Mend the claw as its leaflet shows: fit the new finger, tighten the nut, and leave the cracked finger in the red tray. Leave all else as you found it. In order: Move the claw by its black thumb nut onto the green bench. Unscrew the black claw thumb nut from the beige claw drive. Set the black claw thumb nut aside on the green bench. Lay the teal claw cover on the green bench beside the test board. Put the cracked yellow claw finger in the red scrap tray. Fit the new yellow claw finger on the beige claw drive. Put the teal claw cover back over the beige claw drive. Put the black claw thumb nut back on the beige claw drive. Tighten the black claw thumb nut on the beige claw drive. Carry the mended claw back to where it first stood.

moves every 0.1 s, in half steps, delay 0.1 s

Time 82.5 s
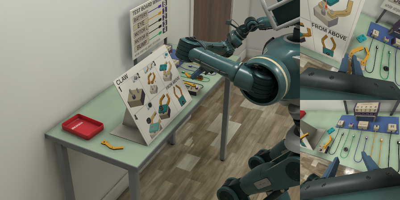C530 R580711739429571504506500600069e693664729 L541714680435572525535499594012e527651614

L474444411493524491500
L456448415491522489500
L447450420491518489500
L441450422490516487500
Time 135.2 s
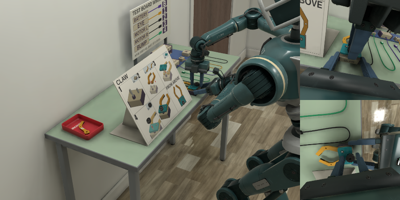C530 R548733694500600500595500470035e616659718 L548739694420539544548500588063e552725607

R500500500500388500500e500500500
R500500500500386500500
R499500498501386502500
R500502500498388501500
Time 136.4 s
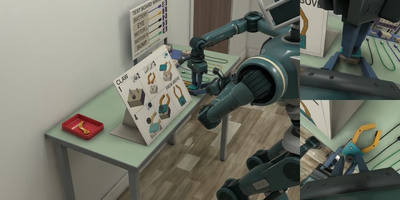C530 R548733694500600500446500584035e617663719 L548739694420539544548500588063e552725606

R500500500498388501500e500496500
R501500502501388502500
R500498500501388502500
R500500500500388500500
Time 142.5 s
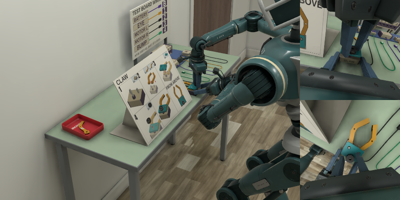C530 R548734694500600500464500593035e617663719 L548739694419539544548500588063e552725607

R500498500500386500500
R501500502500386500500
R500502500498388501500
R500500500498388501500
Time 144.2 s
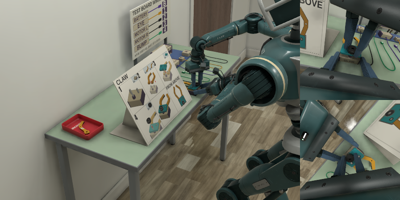C530 R548733694500600500407500463025e617665720 L548739694419539544548500588063e552725607

R500500500500608500500
R500500500500612500500
R500500500500614500500
R500500500499614498500
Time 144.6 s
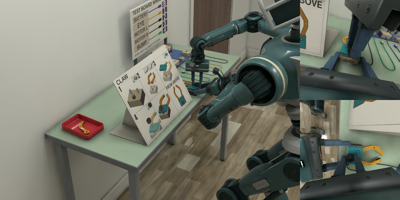C530 R548733694500600500408500538025e617663719 L548739694420539544548500588063e552725607

R500500500499612498500
R500500500499612498500
R500500500499614498500
R500500500499614498500e499492498
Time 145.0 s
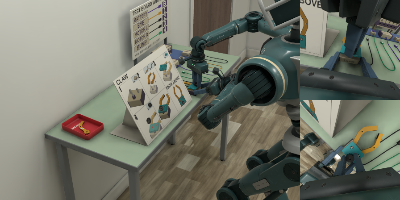C530 R548733694500600500455500589025e617663719 L548739694420540544548500588063e552725607

R500500500499614498500
R500500500499612498500
R500500500499612498500
R500500500499614498500
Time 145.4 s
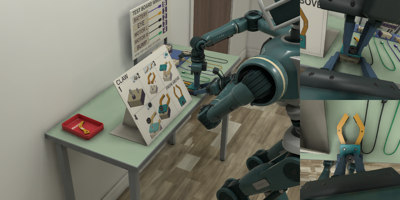C530 R548733694500600500544500590025e617662719 L548739694419539544548500588063e552725607

R500500500500614500500e499490498
R500500500500612500500
R500500500500612500500
R499500498500614500500 L500500500500500500500
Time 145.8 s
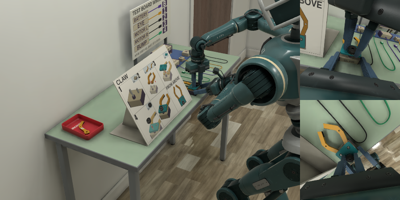C530 R548734694500600500596500529024e617660719 L548739694420539544548500587063e552724607

R500500500500614500500
R500500500499612498500e496486495
R500500500499612498500
R500500500500606500500
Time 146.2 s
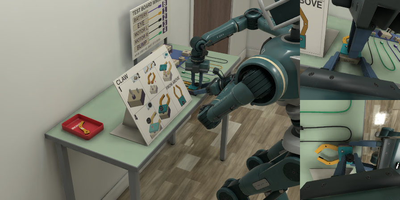C530 R548734694500600500591500459025e616659718 L548739694420539545548500587063e552724606

R500500500500568500500
R500500500500526500500
hold
hold
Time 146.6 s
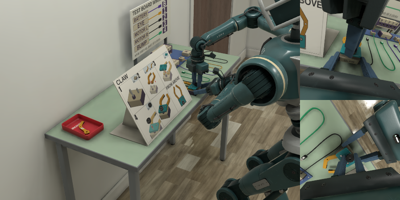C530 R548734694500600500560500420024e616657718 L548739694420539545548500587063e552725607

R500500500500500500515
R500500500500500500511
hold
hold
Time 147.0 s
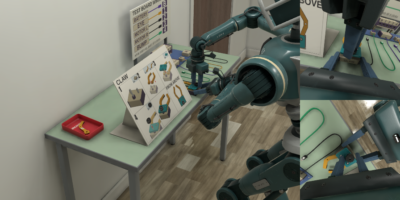C530 R548734694500600500560500420036e616657718 L548739694420539545548500588063e552725607

R500500500500492500500
R500500500500454500500
R500500500500414500500
R500500500500392500500
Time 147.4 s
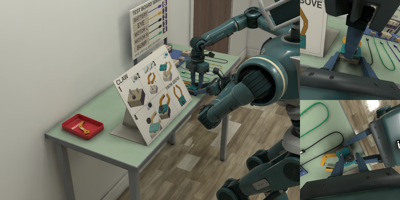C530 R548734694500600500576500435035e616657718 L548739694420539545548500588063e552725607

R500500500500388500500
R500500500500388500500
R500500500498388501500
R500500500498386501500
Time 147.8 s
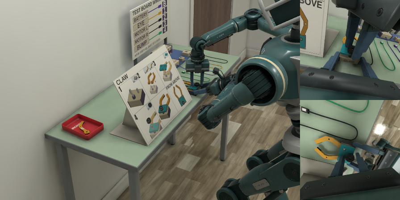C530 R548733694500600500600500510035e616660718 L548739694420539544548500588063e552725607

R500502500501386502500
R500500500501386502500
R500500500500388500500
R500500500500388500500e500502500
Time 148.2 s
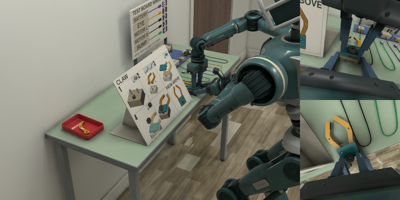C530 R548734694500600500561500580035e617662719 L548739694420539545548500588063e552725607

R500500500501388502500
R500500500501386502500
R500500500500386500500
R500500500500388500500
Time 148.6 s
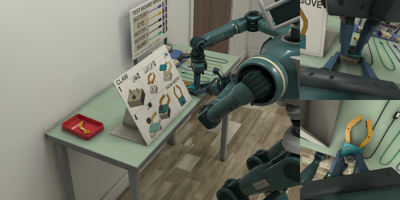C530 R548734694500600500483500599035e617662719 L548739694420539545548500588063e552724607

R500500500500388500500
R500500500500388500500
R500500500498388501500
R500500500498386501500e500496500
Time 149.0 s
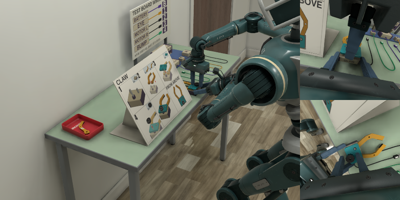C530 R548734694500600500417500556035e617664719 L548739694420539545548500588063e552724607

R500500500500386500500
R498500501501388502500
R500500500500396500500
R501500502500432500500
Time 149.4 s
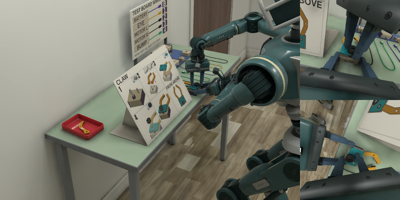C530 R548734694500600500405500469035e617664719 L548739694420539545548500588063e552725607

R500500500
R500500500500496500500
hold
R500500500500500500465
hold
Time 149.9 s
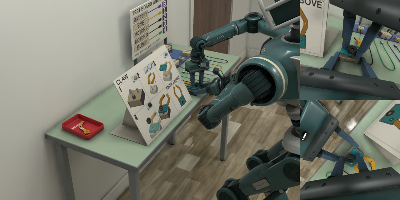C530 R548734694500600500409500458035e617664719 L548739694420539545548500587063e552725607

hold
hold
R500500500500508500500
R500500500500546500500
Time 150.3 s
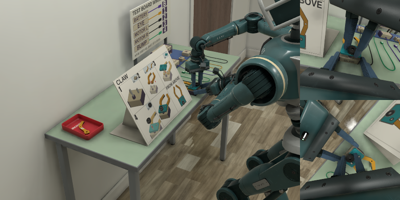C530 R548734694500600500409500459025e617664719 L548739694420539544548500588063e552725607

R500500500500586500500
R500502500500608500500
R500502500500612500500
R500502500499614498500
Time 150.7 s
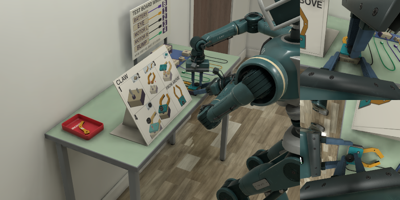C530 R548734694500600500404500528025e617664719 L548739694420539545548500588063e552725607

R500502500499614498500
R500502500499612498500e495490497
R500502500499612498500
R500502500499614498500
